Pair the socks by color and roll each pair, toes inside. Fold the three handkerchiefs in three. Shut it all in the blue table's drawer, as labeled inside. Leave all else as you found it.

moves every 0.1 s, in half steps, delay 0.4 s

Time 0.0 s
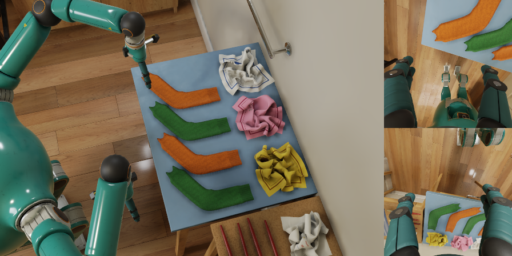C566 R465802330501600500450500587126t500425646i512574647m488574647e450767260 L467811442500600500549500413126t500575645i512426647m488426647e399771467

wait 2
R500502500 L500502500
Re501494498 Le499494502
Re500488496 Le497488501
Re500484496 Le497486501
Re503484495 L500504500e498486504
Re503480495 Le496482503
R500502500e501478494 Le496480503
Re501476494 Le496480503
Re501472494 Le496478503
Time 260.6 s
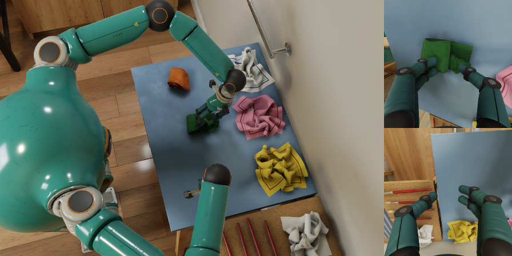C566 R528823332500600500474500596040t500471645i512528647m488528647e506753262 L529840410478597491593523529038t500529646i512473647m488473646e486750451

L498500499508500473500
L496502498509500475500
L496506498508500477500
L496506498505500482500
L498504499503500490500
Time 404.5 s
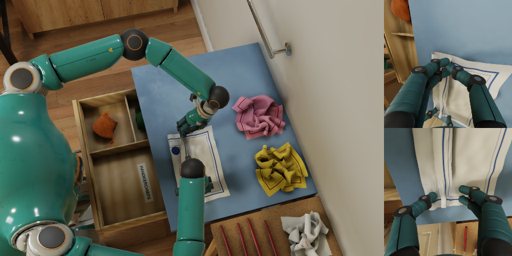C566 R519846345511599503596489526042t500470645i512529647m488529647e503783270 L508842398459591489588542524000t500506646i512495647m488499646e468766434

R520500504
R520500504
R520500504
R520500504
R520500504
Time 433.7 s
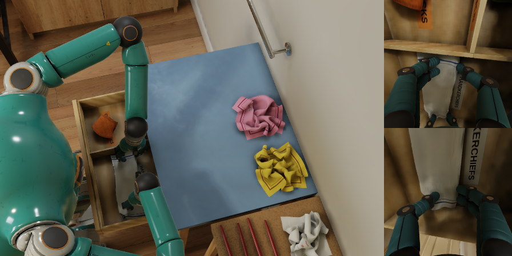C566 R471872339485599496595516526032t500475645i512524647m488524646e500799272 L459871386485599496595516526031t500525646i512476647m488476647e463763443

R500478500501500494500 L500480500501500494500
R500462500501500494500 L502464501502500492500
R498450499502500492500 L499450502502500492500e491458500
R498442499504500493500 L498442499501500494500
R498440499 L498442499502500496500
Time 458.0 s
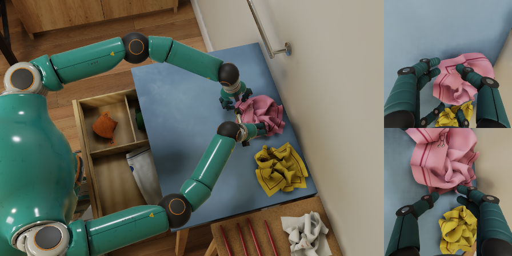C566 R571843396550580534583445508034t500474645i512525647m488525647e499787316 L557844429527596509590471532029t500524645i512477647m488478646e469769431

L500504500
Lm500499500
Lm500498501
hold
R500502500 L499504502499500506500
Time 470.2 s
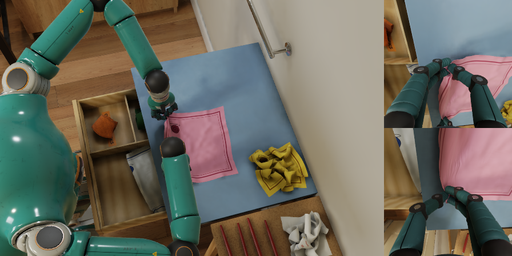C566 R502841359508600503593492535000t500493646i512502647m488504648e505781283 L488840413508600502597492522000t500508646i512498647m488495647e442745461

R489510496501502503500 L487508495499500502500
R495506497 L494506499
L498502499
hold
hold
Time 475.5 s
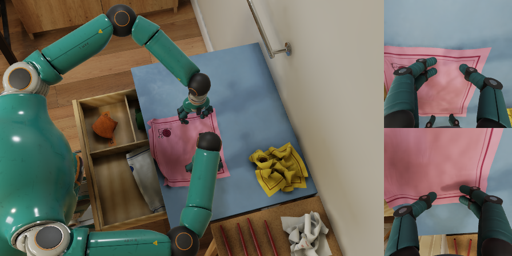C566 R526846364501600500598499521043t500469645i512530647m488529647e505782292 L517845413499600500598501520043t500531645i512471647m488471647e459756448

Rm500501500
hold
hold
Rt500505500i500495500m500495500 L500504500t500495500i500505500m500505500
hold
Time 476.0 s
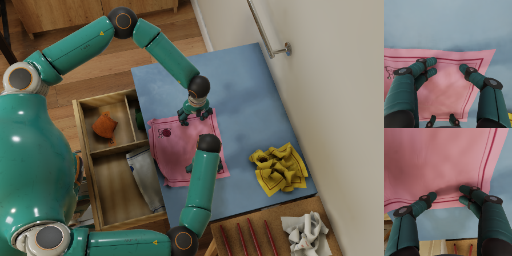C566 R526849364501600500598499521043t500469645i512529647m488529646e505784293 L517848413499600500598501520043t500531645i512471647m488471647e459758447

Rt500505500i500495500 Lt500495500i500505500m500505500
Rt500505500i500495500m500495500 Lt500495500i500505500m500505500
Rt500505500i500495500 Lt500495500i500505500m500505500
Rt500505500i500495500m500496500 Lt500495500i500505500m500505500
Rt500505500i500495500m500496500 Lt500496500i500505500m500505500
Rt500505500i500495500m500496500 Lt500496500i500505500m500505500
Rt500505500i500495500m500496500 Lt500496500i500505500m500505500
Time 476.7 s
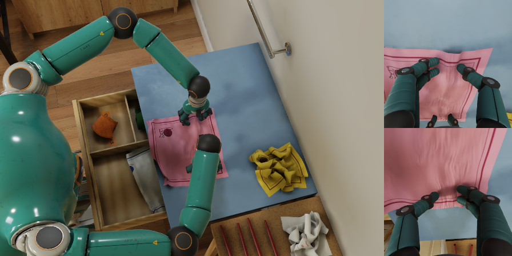C566 R526849364501600500598499521031t500475645i512523646m488523646e505784293 L517848413499600500598501520030t500524645i512477647m488477647e459758447

Rt500505500i500495500m500496500 Lt500496500i500505500m500505500
Rt500505500i500495500m500496500 Lt500496500i500505500m500505500
Rt500505500i500495500m500496500 Lt500496500i500505500m500505500
Rt500505500i500495500m500496500 Lt500496500i500505500m500505500
Rt500505500i500495500m500496500 Lt500496500i500505500m500505500
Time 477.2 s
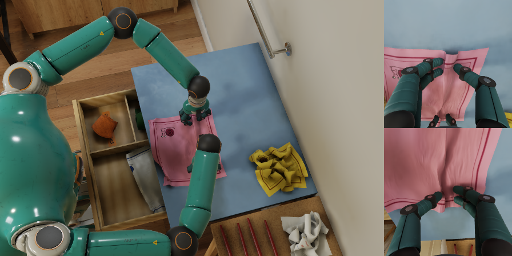C566 R526849364501600500598499521018t500482645i512516646m488517646e505784293 L517848413499600500598501520016t500518645i512484646m488484646e459758447

Rt500505500i500495500m500496500 Lt500496500i500505500m500505500
Rt500505500i500495500m500496500 Lt500496500i500505500m500505500
Rt500505500i500495500m500496500 Lt500496500i500505500m500505500
Rt500505500i500495500m500496500 Lt500496500i500505500m500505500
Rt500505500i500495500m500496500 Lt500500501i500506500m500506500
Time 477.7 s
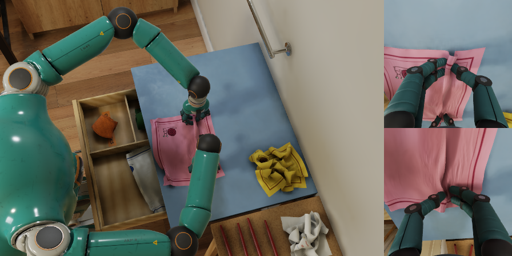C566 R526849364501600500598499521005t500488645i512509646m488512646e505784293 L517848413499600500598501520003t500512645i512492646m488492646e459758447

Rt500506499i500494499m500495500 Lt500497499i500503499m500503499
Rt500502499i500498499m500495500 Lt500492497i500506497m500506497
Rm500494500 Lt500488495i500509496m500508496
Rt500504498i500496498m500498499 Lm500508496
Rt500508497i500493498m500496498
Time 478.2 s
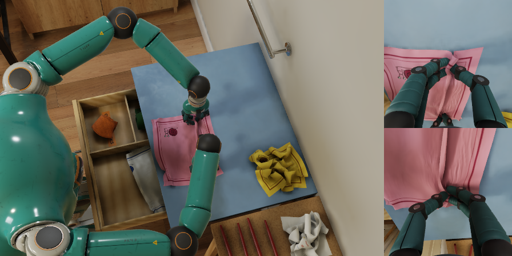C566 R526849364501600500598499521000t500492646i512506647m488507647e505784293 L517848413499600500598501520000t500511646i512495648m488495648e459758447

Rt500511495i500491496m500494496
R501506498t500512495i500491496
Ri500491496
R501502498m500493497 L499500502
R501496498 L499494502
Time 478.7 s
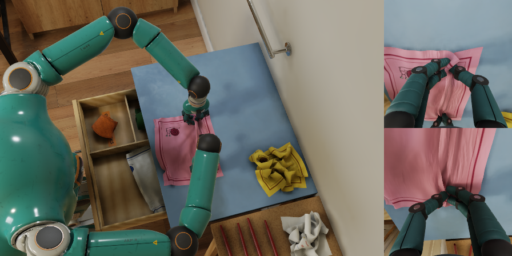C566 R526849364501600500598499521000t500492646i512505647m488505647e505784293 L517848413499600500598501520000t500509646i512496647m488497647e459758447

R501486498 L500484500
R498476499500498500500 L500476500
R498472499 L500472500500498500500
R500472500 L499472502
R500474500499498502500 L497474501501498498500e496478500
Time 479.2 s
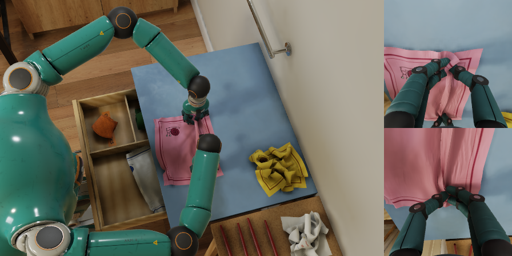C566 R526849364501600500598499521000t500493646i512505647m488505647e505784293 L517847413499600500598501520000t500509646i512496647m488497647e459758447

R500478500 L498478499
R501484498 L500484500
R501490498 L500490500
hold
hold
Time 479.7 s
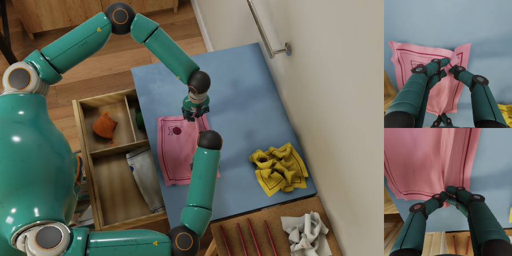C566 R526841364500600500597500523000t500493646i512505647m488505647e505780293 L516840413500600500598500521000t500509646i512496647m488497647e458752448

hold
R498492499 L498494499
R498484499 L496484498500498500500
R499472497 L495470497
R497464496500498500500 L493462496500498500500
R496458495 L492458493500498500500
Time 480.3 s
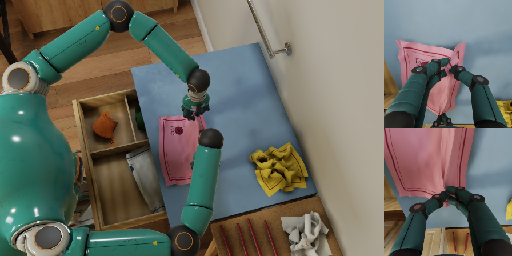C566 R526839364500600500597500523000t500493646i512505647m488505647e505779292 L516838413500600500598500521000t500509646i512496647m488497647e457751448

R493458492e503472490 L491458491500498500500
R494458490500498500500 L490456490500498500500
R494458490 L488456489
R493456492 L490456490500498500500
R491458491 L487458491e490472497
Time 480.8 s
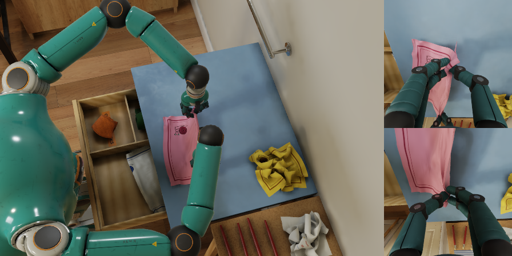C566 R525831363500600500597500524000t500493646i512505647m488505647e506775291 L515830412500600500597500523000t500509646i512496647m488497647e455747449

R491458488 L486456488499498502500
R490456485500498500500 L487454486
R489458483 L486456483500498500500
R486456483 L487454482
R485460482 L485458482
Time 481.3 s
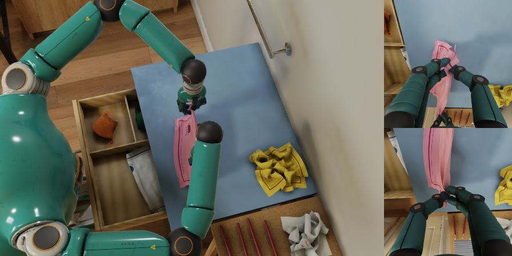C566 R523820361500600500597500525000t500493646i512505647m488505647e506769289 L512818409500600500597500524000t500509646i512496648m488497647e452740449

R483462481497498501500 L483462481
R481468480 L478468481499498502500
R477474483 L476472482
R471482482 L473478483
R468484480e495478472 L469482481
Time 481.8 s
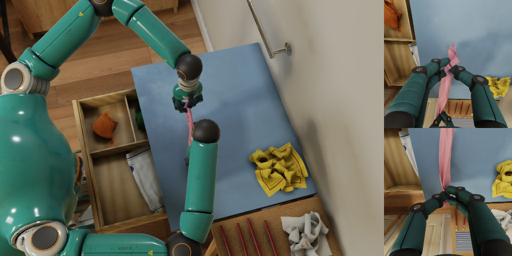C566 R520808357500600501597500525000t500493646i512505647m488505647e505763285 L508806405500600500597500525000t500509646i512496648m488497647e449734449

R469490481e493470471 L467490482
R471492482e494476478 L467492484e487482499
R477496488e495490484 L476494489e489484499
R484498491 L484496491e495494502
L491502495500500500500
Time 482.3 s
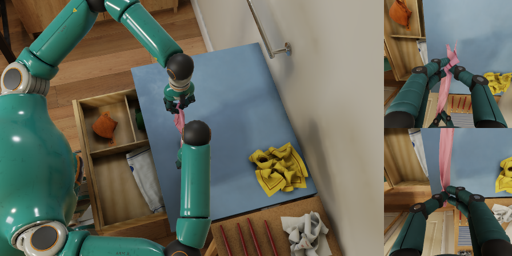C566 R512801351500600500596500526000t500493646i512505647m488505647e504757278 L499799399500600500597500526000t500509646i512496648m488497647e445729449

R498500499
hold
hold
hold
hold
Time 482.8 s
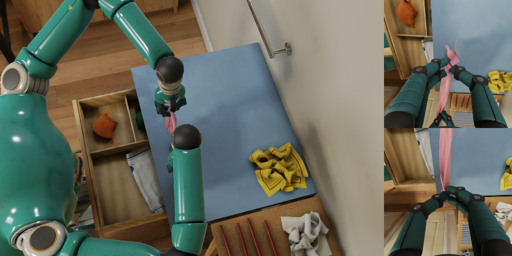C566 R508800349500600500596500526000t500493646i512505647m488505647e504755276 L494798397500600500597500526000t500509646i512496648m488497647e444727450

hold
hold
hold
hold
hold
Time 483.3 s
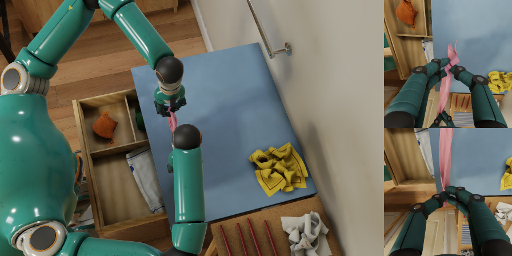C566 R508800349500600500596500526000t500493646i512505647m488505647e504755276 L495798397500600500597500526000t500509646i512496648m488497647e444727450

hold
hold
hold
hold
hold
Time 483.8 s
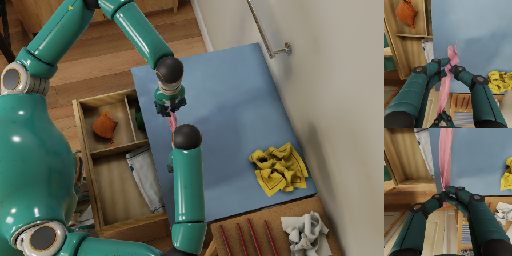C566 R508800349500600500596500526000t500493646i512505647m488505647e504755276 L495798397500600500597500526000t500509646i512496648m488497647e444727450

hold
R493500496 L495498497
R484500491 L485500494
R474502488 L474500488
R467502486499500502500 L467502486499500502500
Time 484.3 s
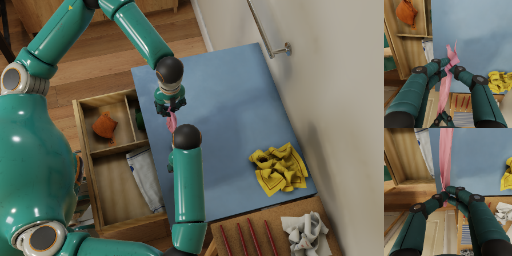C566 R508800349500600500596500526000t500493646i512505647m488505647e504755276 L495798397500600500597500526000t500509646i512496648m488497647e444727450

R463502484 L462504486
R461504483499500502500 L462504486
R461506483 L463504484499500502500
R461506483501500503500 L463506484
R462508486500500504500 L462510486500500504500
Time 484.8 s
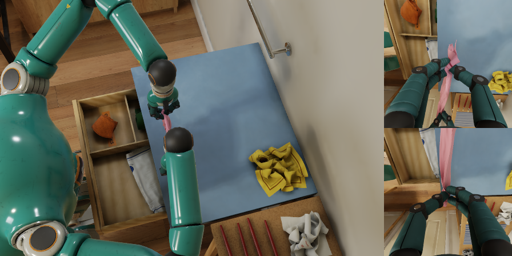C566 R501800346500600499596501526000t500493646i512505647m488505647e503755274 L488798394499600500596501526000t500509646i512496648m488497647e442727450

R462510486497500505500 L461512488500500504500e493494501
R461514488497500505500 L460514490497500505500e493494501
R459516487499500506500 L458516489497500505500
R459520487 L460518490500500504500
R461524488498500504500 L462522491500500504500
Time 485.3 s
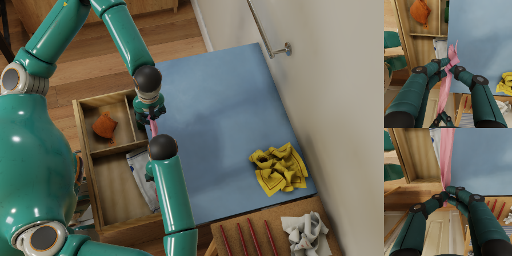C566 R491802342497600499596503526000t500493646i512505647m488505647e503756270 L478800390497600500596503526000t500509646i512496648m488497647e440726451

R465524490497500505500 L464524491497500505500
R466524491499500506500 L465526492497500505500
R470526493499500506500 L470526493499500506500
R474528493 L473526492
R479530493498500504500 L479530493498500504500
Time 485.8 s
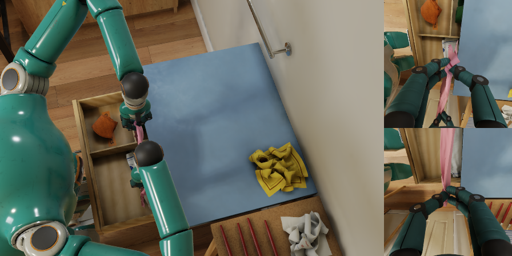C566 R479808339493600498596507526000t500493646i512505647m488505647e503758269 L466806387493600498596508526000t500509646i512496648m488497647e439726452

R482532495497500505500 L482532495498500504500
R484536496499500506500 L484536496499500506500
R487540495500500504500 L486540497
R487542495500500504500e501520498 L486544497498500504500e517514493
R489542496498500504500 L488544498498500504500
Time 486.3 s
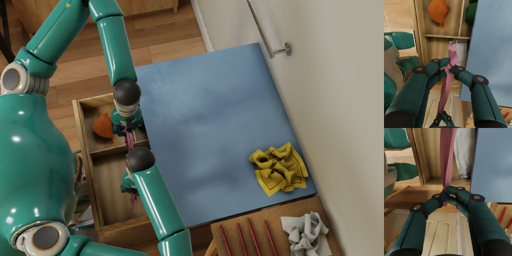C566 R472815337489599496596512526000t500493646i512505647m488505647e503763269 L459814385489599497596512526000t500509646i512496648m488497647e442728452

R487542495498500504500 L486542497498500504500
R485542494500500504500 L484542496498500504500
R484540496500500504500 L484540496499500506500
R482538495499500506500 L482538495499500506500
R481536494499500506500 L480536496497500505500
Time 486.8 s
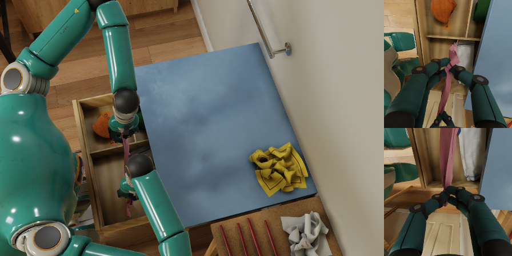C566 R468827336485599495595516526000t500493646i512505647m488505647e504770269 L455825384485599496595516526000t500509646i512496648m488497647e447733450

R479534493499500506500 L478534495497500505500
R474532493497500505500 L474532493499500506500
R471530491496500507500 L473530492499500506500
R471526491498500508500 L470528493498500508500e515514490
R469528490498500508500 L468528492498500508500e516514488
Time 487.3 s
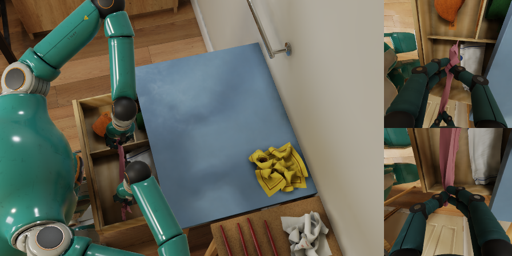C566 R463837335479598495594521526000t500493646i512505647m488505647e503777269 L450836383479598494594522526000t500509646i512496648m488497647e452740449

R469526490499500506500 L468526492499500506500e515524493
R469526490499500506500 L468526492497500505500e514526492
R468526492499500506500 L468526492497500505500
R466528491499500506500 L466528491499500506500
R469526490498500504500 L469526490499500506500
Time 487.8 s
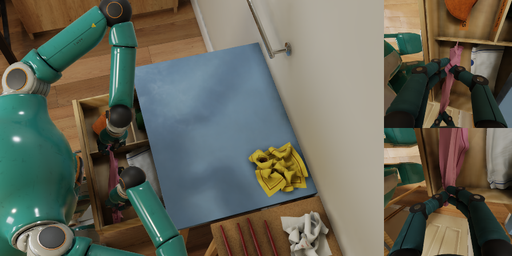C566 R455844333473596492593528525000t500493646i512505647m488505647e503783270 L442843381473596493593527525000t500509646i512496648m488497647e456744447

R469528490497500505500 L468528492497500505500
R476526494 L474526493498500504500
R482524495501500503500 L481524494
R489518496 L489520496
R493514496e496504500 L494514499
